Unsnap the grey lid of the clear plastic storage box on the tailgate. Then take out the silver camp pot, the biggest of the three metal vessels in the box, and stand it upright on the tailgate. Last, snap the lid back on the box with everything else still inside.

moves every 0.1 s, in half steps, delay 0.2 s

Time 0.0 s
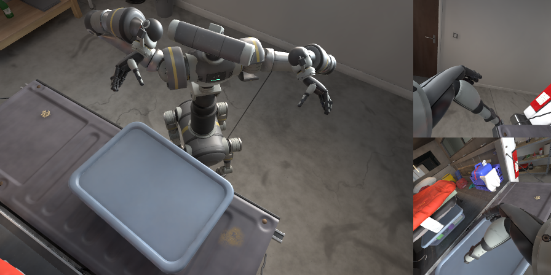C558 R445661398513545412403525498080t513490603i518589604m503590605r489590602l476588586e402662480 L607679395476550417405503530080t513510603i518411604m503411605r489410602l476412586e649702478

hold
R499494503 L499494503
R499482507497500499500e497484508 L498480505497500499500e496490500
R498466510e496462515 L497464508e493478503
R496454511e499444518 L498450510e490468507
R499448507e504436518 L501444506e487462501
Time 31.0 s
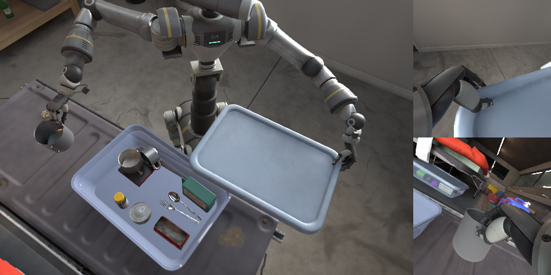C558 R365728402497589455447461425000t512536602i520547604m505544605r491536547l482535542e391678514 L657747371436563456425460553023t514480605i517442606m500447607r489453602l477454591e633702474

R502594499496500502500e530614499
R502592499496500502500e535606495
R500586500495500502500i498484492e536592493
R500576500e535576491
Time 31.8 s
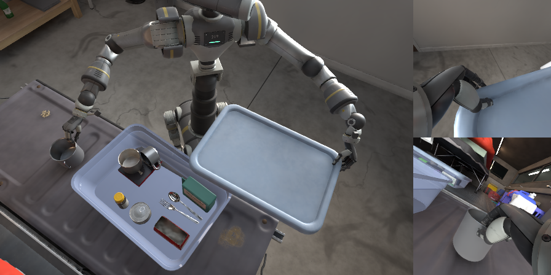C558 R365763402495587451447456427000t510537602i517547604m505544605r491536547l482535542e402714512 L657747371436563456425460553023t514480605i517442606m500447607r489453602l477454591e633702474

Ri497488494m498476481
Ri496491495
Ri496495498m498474480
Rt505527484i498489494m498474479
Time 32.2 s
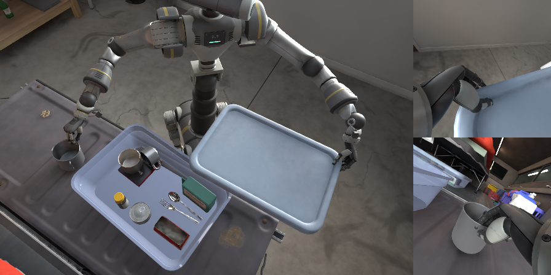C558 R365764402495587450447455428000t508537601i520544603m505546605r491536547l482535542e403716512 L657747372436563456425460553023t514480604i517442606m500447607r489453602l477454591e633702474

Rt504521490i499491496m499479486
R498506501t501507497i499497498m500492496
R498502501t500499500i499501500m501500500
R498492501
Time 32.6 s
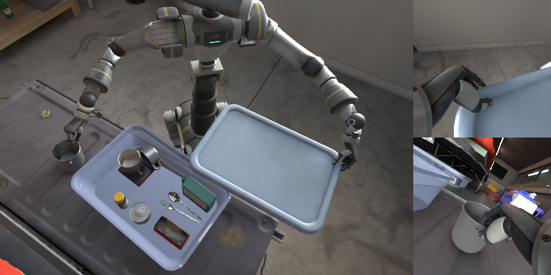C558 R365764402495587450447455428000t507537602i520545603m505546605r491536547l482535542e403716512 L657747372436563456425460553023t514480604i517442606m500447607r489453602l477454591e633702474

R498480501m499499500
R501456502499502498500i499500500m499499499
R501436502t500500499i500501500m499501499
R500414500499504494500t501494500i500506500m500507499r500499501l500500501
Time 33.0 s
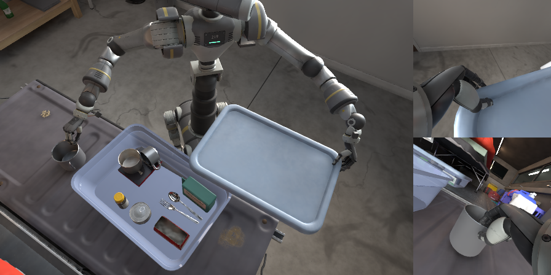C558 R364761402495587451447456428000t507534602i519547604m505548606r491536547l482535542e402713513 L657747371436563456425460553023t514480604i517442606m500447607r489453602l477454591e633702474

R501404497501506487500t503494502i501505501m500504500r500500503l500499501
R514410492500508485500t504491502i501508501m500506500r500498505l500499503
R528426483500510485500t504490502i501510501m500506500r500499503l501498504
R546448471500514480500t503488501i500512501m500509500r500498503l501499505
